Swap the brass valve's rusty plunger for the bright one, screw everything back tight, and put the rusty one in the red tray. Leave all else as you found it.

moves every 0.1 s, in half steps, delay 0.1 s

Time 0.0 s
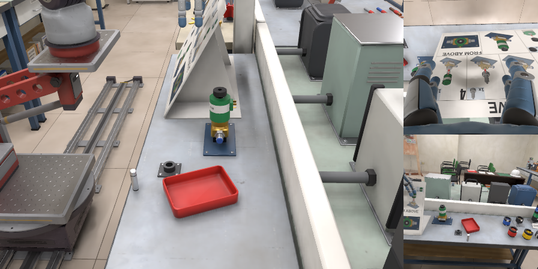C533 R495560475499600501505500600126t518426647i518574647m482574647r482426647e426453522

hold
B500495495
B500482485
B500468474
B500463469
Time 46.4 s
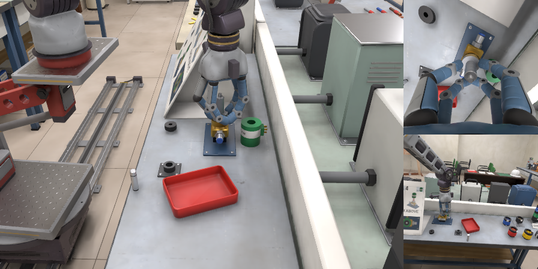C533 R511598418500600500587500549026t518479645i518521646m482505645r482496644e454481469

R510498513497388501500i502447460
R507498516497388501500t501539477i502447460
R504498517500390500500i501447460
R501500513500410500500i501447460
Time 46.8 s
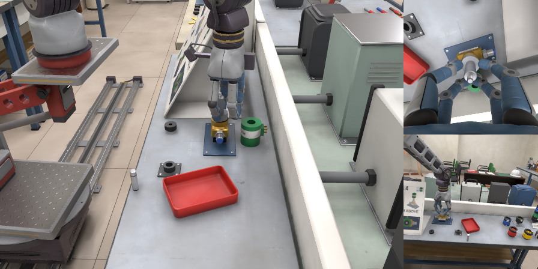C533 R513598420500600500521500598026t518479645i518521646m482505645r482496644e455480470

R498500510500436500500i501447460
R500498506500466500500i501447460
Ri501447460
Ri501447460
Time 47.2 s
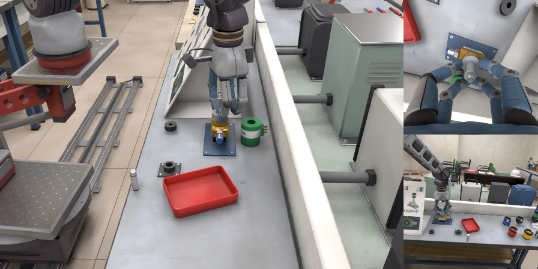C533 R513598422500600500471500596026t519479645i518521646m482505645r482496644e454480471

R500500500i501447460
Rt499531484i501456473m500461469r500538469
Rt500511496i501483494m500484492r500515492
Rt500499500i500500501m500499500r500501500
Rm500501500r500499500
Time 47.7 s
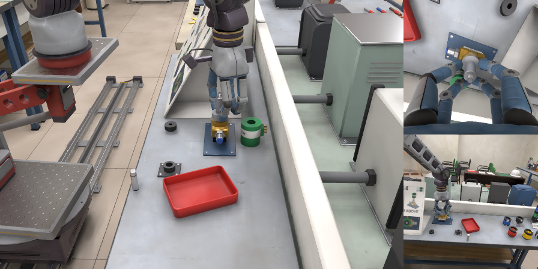C533 R513598423500600501471500596026t518479645i518521646m482505645r482496645e454480471

Ri500501500
Rt500500499m500500499r500500499
Rt500498499i500502499m500501499r500499499
Rt500493500i500506499m500508500r500492500
Rt500489501i500510500m500514501r500485501
Rt500492501i500507500m500517501r500482501
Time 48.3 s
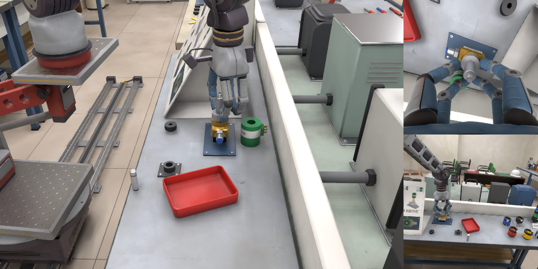C533 R513598423500600500471500596035t519474645i518524646m482509645r482492645e454480471

Rt500497501i500503501m500515501r500484501
Rt500501501i500499501r500490501
R500500500500502500500t500502501i500498501
R501500496500522500500t500503500i500498500
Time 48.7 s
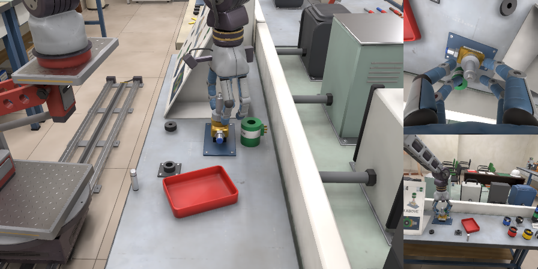C533 R513598423500600500471500596048t519467646i518531647m482527646r482474646e454480471

R501500492500548500500i500498500
R499500487500576500500t500503500
R498500484500598500500
R495500485500608500500
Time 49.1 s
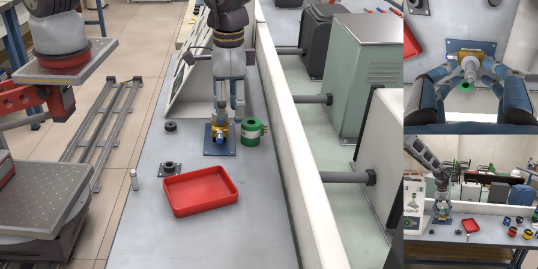C533 R513598421500600500505500600043t519470646i518529647m482528646r482472647e454480470

R492500486500610500500
R490500487501612498500
R487500489501612498500
R484498492500610500500
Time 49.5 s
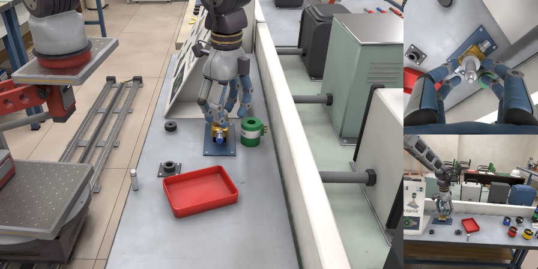C533 R512598418500600500577500564041t519471647i518528647m482528646r482472647e454481469

R482500495502610501500
R483500500501610498500
R483500504501610498500
R484500507500610500500
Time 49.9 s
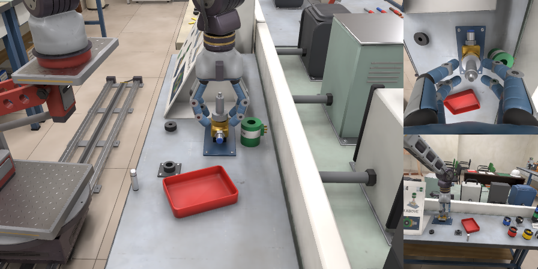C533 R508598417500600500599500485041t519471647i518528647m482528646r482472647e452480468

R486502509500610500500
R489500513501610498500
R492500514501610498500
R494500515502612501500
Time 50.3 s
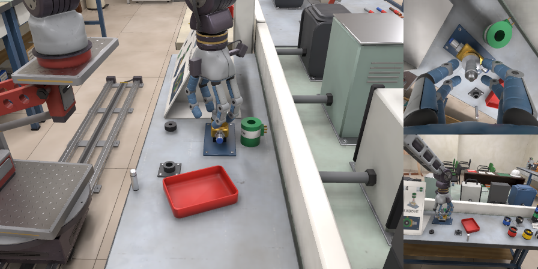C533 R505598419500600500556500417041t519471647i518528647m482528646r482472647e450477470

R498500516502612501500
R502500518501610498500
R504500517501610498500
R508500514500610500500
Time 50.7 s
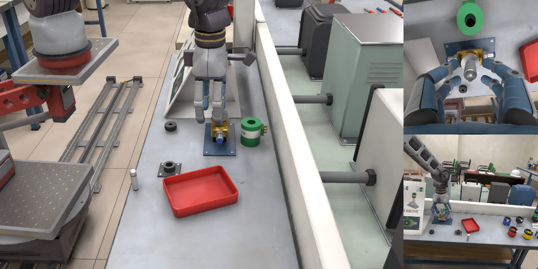C533 R504598422500600500475500403041t519471647i518528647m482528646r482472647e450476471

R510500513500606500500t500502500i500498500m500499500r500502500
R511500511500588500500t500505500i500495500m500495500r500505500
R508500507500564500500i500495500
R505500504500534500500t500505500i500495500m500495500r500505500
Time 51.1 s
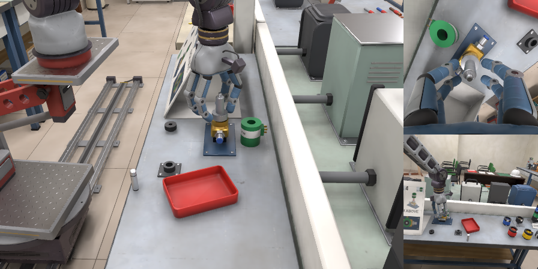C533 R506598425500600500415500447038t519473647i518527647m482527646r482474647e451476473

Rt500505500i500495500m500495500r500504500
R499500497500498500500t500504499i500495499m500496499r500505499
R499500497500490500500t500509497i500486495m500488496r500512496
R497500497500474500500t500515494i500478491m500481492r500519492
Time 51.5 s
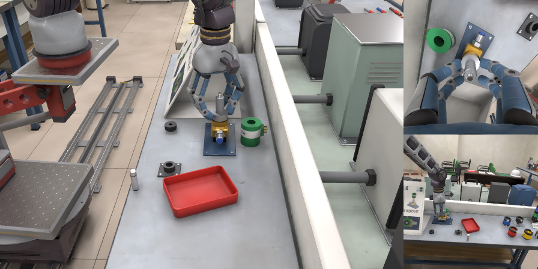C533 R507598426500600500408500460030t519477647i518523647m482521646r482479646e451476473

R493500495500452500500t500516494i500477491m500482493r500518493
R490500492500426500500t500518494i500476491m500486495r500514495
R490498487500404500500m500493498r500507498
R491498486500394500500t499516495i500479492m500496499r500504499
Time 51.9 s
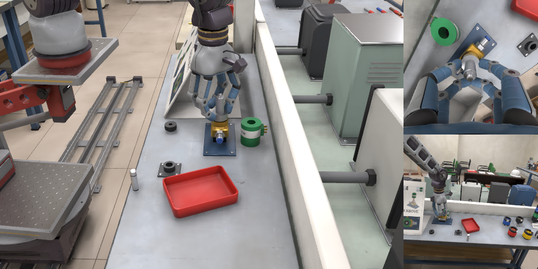C533 R506598425500600500428500430028t519478646i518521646m482506641r482494641e450476473

R493500484500392500500t499513496i500482494m500499500r500501500
R498500484497392501500t500510497i500486496m500503501r500497501
R500500483497394501500t500508497i500489497m500506502r500494502
R504500484500394500500t500506498i500492498m500507503r500493503
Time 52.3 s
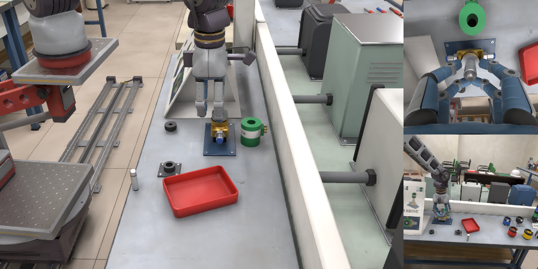C533 R504598421500600500500500400028t518478647i518522647m482507642r482493642e450476471

R508500486500392500500t500505499i500493498m500508503r500493503
R509500487499392502500i500492497m500504501r500496501
R513500490499392502500t500507498i500490497m500501500r500500499
R516500493500392500500m500498499r500501499
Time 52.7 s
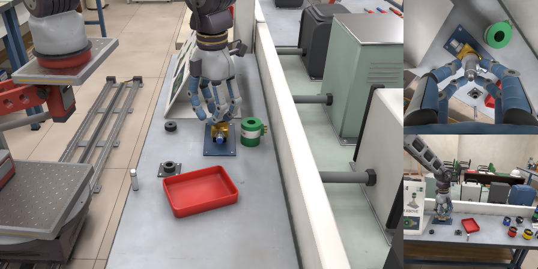C533 R506598418500600500573500431029t519478647i518523647m482515645r482486645e451478469

R515500495500394500500t500508497i500487496m500497499r500503499
R515500499500394500500t500509497i500485496m500495499r500505499
R516500502498392499500t500509497i500484495m500495498r500505498
R515500506497392501500
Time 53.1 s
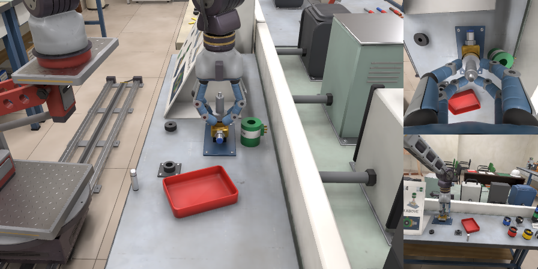C533 R509598417500600500600500505028t519479647i518523647m482513644r482488644e452480468

R513500509499392502500t500508498i500486496m500499500r500499500
R513500511499392502500t500507498i500488497m500503501r500497501
R509500514500396500500t500506498i500490497m500504502r500496502
R506500513500416500500t500505499i500491498m500505502r500496502
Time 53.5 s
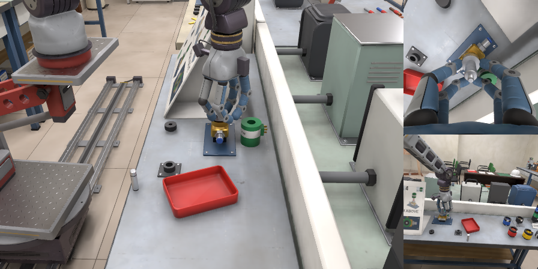C533 R512598418500600500565500576029t519478647i518523647m482510643r482490643e454481469

R503500510500440500500t500504499i500494499m500503501
R500500504500470500500t500502500i500498500m500499500r500501500
R498500499500498500500t500501500i500501500m500497499r500502499
R497500497500526500500t500500499m500498499
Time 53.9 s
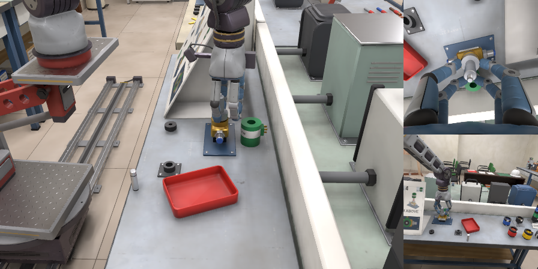C533 R513598420500600500524500597030t519477647i518523647m482514645r482487644e455481470

R496500494500548500500t500499500i500501500m500500499r500500499
R494500489500574500500r500499500
R492500488500596500500t500497500i500503500m500503500r500496500
R489500489501606498500t500494499i500507499m500511501r500489501
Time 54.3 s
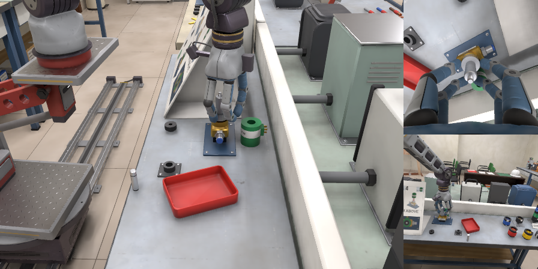C533 R512598419500600500555500583033t519476647i518524647m482512643r482488643e454481469

R487500491501608498500t500495499m500513502r500487502
R483500494500608500500t500498500i500503500m500512503r500488503
R484500498500606500500i500499500m500508502r500492502
R485500501501606498500r500495501
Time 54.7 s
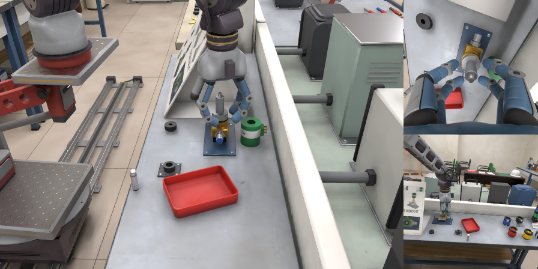C533 R509598417500600500598500517044t519471646i518530646m482524645r482477645e453480469

R484500502501606498500
R484500507502608501500
R487500512502608501500m500501500
R491500513501606498500
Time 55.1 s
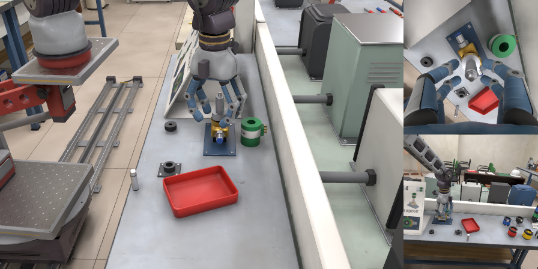C533 R506598418500600500580500441041t519472647i518529647m482528646r482472646e451478469

R492500514501606498500
R496500516500608500500
R498500516500608500500
R502500518500606500500
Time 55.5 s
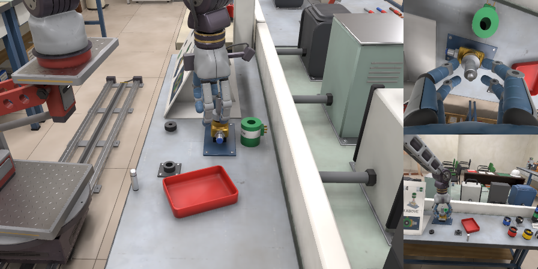C533 R504598421500600500512500401041t519472647i518528647m482528646r482472646e450476471

R505500515501606498500
R508500514501606498500
R510500513502604501500t500502500i500498500m500499500r500501500
R511500511502586501500t500506500i500495500m500496500r500504500
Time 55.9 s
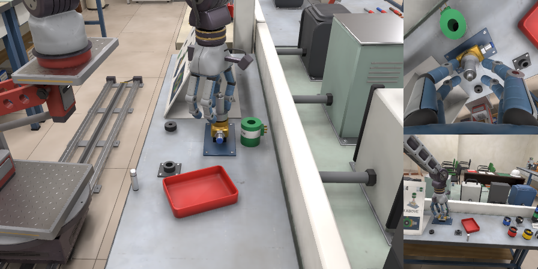C533 R505598424500600500437500422041t519472647i518528647m482528646r482472646e450475472

R509500505500560500500
R504498501500532500500t500506500i500495500m500496500r500504500
Rt500501499i500495500m500496500r500504500
Rm500496500r500504500
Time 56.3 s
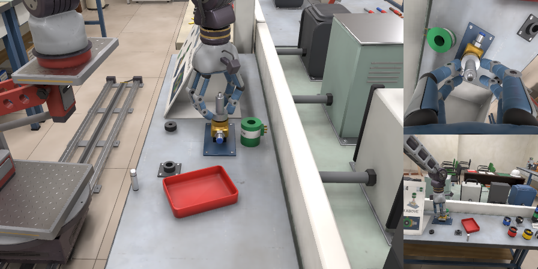C533 R507598426500600500408500460032t519476647i518524647m482525646r482475646e451476473

Rt500506498i500496498m500497499r500503499
Rt500513497i500487496m500489497r500511497
R500500500498498499500t500519494i500479492m500481493r500519493
R498500499498492499500t500519493i500477491m500481492r500519492
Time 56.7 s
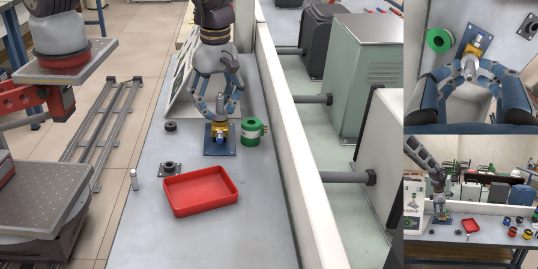C533 R507598426500600500408500460030t519477647i518522646m482520645r482480645e451476473

R495500496500474500500t500519493i500476490m500486494r500514494
R494500493500452500500t500517494i500477492m500496499r500504499
R490500492500424500500t500516495i500480493m500499500r500501500
R489500489500404500500t500515495i500482494m500500501r500500501
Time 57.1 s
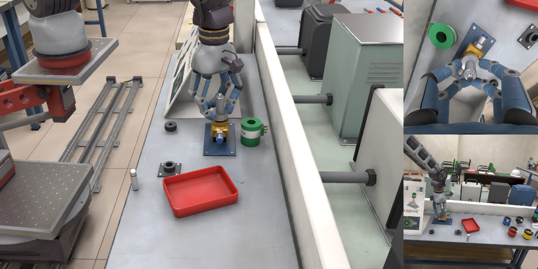C533 R506598425500600500418500443028t519478647i518522646m482506641r482494641e451476473

R491500486499396502500t499513496i500484495m500502501r500498501
R493500484499394502500t499511497i500487496m500504502r500496502
R496500483499392502500t499509497i500490497m500506502r500494502
R500500483500392500500t500508498i500491498m500507502r500493502
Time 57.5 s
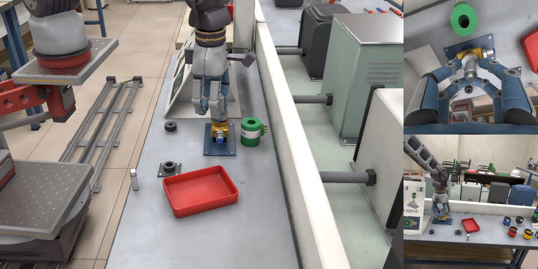C533 R504598422500600500480500402028t518478647i518522646m482508642r482492642e450476471

R504500484500392500500t500507498i500493498m500507502r500493502
R506500485500394500500i500491498m500504501r500496501
R509500487499394502500t500510497i500487496m500497499r500502499
R513500490497392501500t500512496i500483494m500492497r500508497
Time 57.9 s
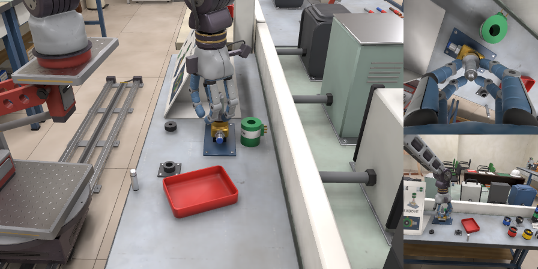C533 R505598419500600500557500418029t519478647i518523647m482516644r482485644e450478469

R516500493498392499500t500513496i500481494m500491497r500509497
R517500496500392500500t500512496i500482494m500495498r500506498
R518500498499392502500t500510496i500485495m500501500r500500501
R516500502499392502500t500508497i500488496m500505502r500495502
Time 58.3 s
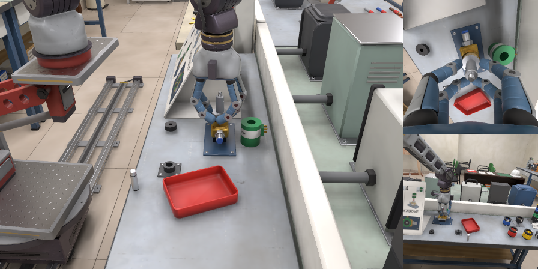C533 R508598417500600500599500485028t519479647i518523647m482508642r482492642e452479469

R515500506500394500500t500506498i500491498m500508503r500492503
R513500509500394500500t500505499i500492498m500508503r500492502
R513500511500392500500t500506498m500504501r500496501
R510500513499396502500t500509497i500487496m500498499r500502499
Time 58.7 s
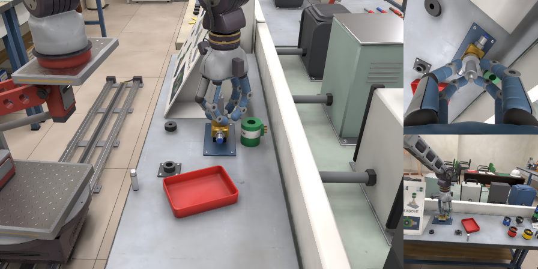C533 R512598418500600500579500561029t519478647i518523647m482514644r482486644e454481469

R506500511500416500500t500512497i500484495m500493498r500507498
R503500510500440500500t500509497i500487496m500494498r500506498
R502500505500470500500t500503499i500496499m500501500r500499500
R500500500500498500500t500499499i500501500m500505501r500495501
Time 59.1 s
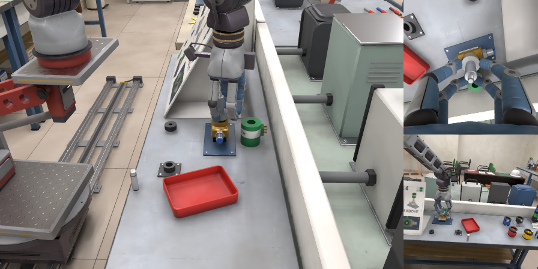C533 R513598420500600500527500596028t519478647i518522646m482511643r482489643e454481470

R500500496500526500500t500499500i500502500m500506502r500494502
R497500492500548500500m500505501r500495501
R493500491500574500500t500499500i500502500m500504501r500496501
R490500487501596498500t500498500i500503500m500504500r500496500
